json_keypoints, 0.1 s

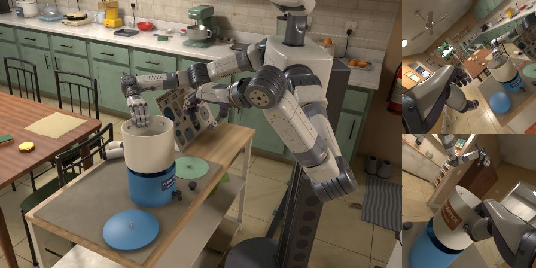R 607 -55 1093, -19 52 -83, -28 78 55, 0, tips 17 40 121, 20 56 123, 4 54 122, -12 57 122, -27 74 109. L 397 429 1371, 30 -28 -91, -66 63 -41, 50, tips 15 -14 125, 21 -79 125, 4 -79 125, -13 -80 121, -27 -82 110. Base. Camera 457 1242 1776, -6 -87 -49, -100 5 3
{"right": {"points": [630.6, -117.7, 1192.4, 610.1, -63.2, 1087.0, 604.4, -47.6, 1098.1], "thumb": [17.0, 40.1, 121.4], "index": [20.0, 55.6, 122.6], "middle": [3.8, 54.3, 122.0], "ring": [-12.3, 57.1, 121.8], "little": [-27.0, 74.1, 108.7]}, "left": {"points": [361.0, 463.0, 1480.4, 373.6, 451.1, 1356.6, 419.7, 407.1, 1385.3], "thumb": [14.8, -14.3, 124.7], "index": [21.3, -79.5, 125.4], "middle": [3.6, -78.9, 125.3], "ring": [-12.7, -80.0, 121.4], "little": [-27.4, -81.7, 109.6]}, "base": [0.0, 0.0, 0.000]}

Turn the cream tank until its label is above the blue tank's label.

{"right": {"points": [615.1, -119.6, 1214.8, 601.3, -60.2, 1111.0, 597.6, -44.3, 1122.5], "thumb": [20.0, 72.1, 103.4], "index": [20.0, 41.6, 117.6], "middle": [4.7, 48.3, 120.0], "ring": [-12.3, 55.1, 121.8], "little": [-27.9, 71.0, 108.7]}, "left": {"points": [358.6, 462.6, 1481.1, 371.4, 450.7, 1357.4, 417.4, 406.8, 1386.0], "thumb": [14.7, -14.4, 124.7], "index": [21.3, -79.4, 125.4], "middle": [3.7, -78.6, 125.3], "ring": [-12.6, -80.0, 121.6], "little": [-27.5, -81.8, 109.5]}, "base": [-0.1, -0.1, 0.000]}
